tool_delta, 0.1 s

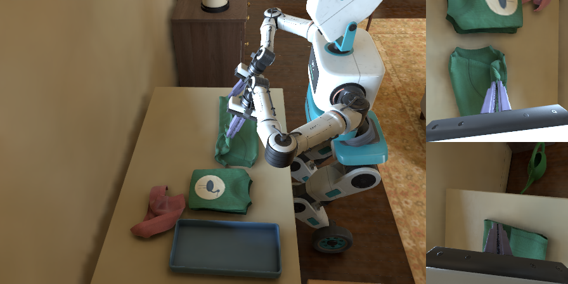R 41 1017 1284, -57 82 5, 82 57 -7, 3. L 26 973 987, -38 92 3, -92 -38 6, 6. Base. Camera 1790, -3 72 70, 100 5 0

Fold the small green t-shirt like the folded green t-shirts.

R500500500500500500501 L499480512495500501501 B500500500
